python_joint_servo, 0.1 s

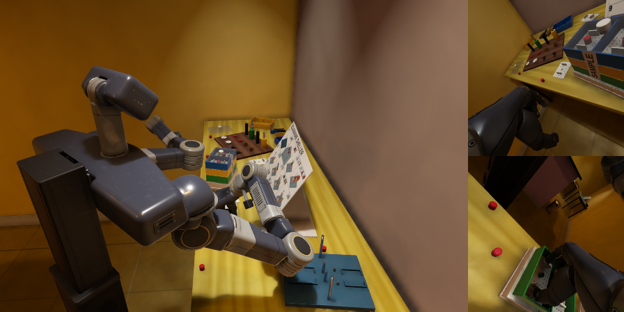R joints 34 60 -75 99 94 -86 -79, 377 -20 62, 18 17 -97, -70 71 -1, 36, tips 15 11 124, 15 78 125, 6 45 63, -10 43 56, -22 42 51. L joints -14 83 85 90 -49 -81 -68, 536 414 102, -1 -1 -100, -99 -15 1, 39, tips 15 -10 124, 15 -84 125, 6 -44 74, -10 -40 66, -22 -39 60. Torso joints 563. Base. Camera -275 -671 795, 66 59 -46, 66 -75 -2
right.servo_j([0.592, 1.053, -1.307, 1.721, 1.648, -1.506, -1.383])
right.gripper.move(0.036)
right.move_thumb(0.015, 0.011, 0.124)
right.move_index(0.015, 0.078, 0.125)
right.move_middle(0.006, 0.045, 0.063)
right.move_ring(-0.010, 0.043, 0.056)
right.move_little(-0.022, 0.042, 0.051)
left.servo_j([-0.243, 1.441, 1.482, 1.568, -0.851, -1.406, -1.181])
left.gripper.move(0.039)
left.move_thumb(0.015, -0.010, 0.124)
left.move_index(0.015, -0.084, 0.125)
left.move_middle(0.006, -0.044, 0.074)
left.move_ring(-0.010, -0.040, 0.066)
left.move_little(-0.022, -0.039, 0.060)
torso.move(0.563)
base.move(0.000, 0.000, 0.000)

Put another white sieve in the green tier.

right.servo_j([0.592, 1.051, -1.309, 1.721, 1.647, -1.505, -1.383])
right.gripper.move(0.040)
right.move_thumb(0.016, 0.009, 0.124)
right.move_index(0.015, 0.082, 0.125)
right.move_ring(-0.011, 0.043, 0.056)
right.move_little(-0.021, 0.042, 0.051)
left.move_thumb(0.014, -0.009, 0.124)
left.move_ring(-0.010, -0.040, 0.065)
left.move_little(-0.021, -0.040, 0.059)
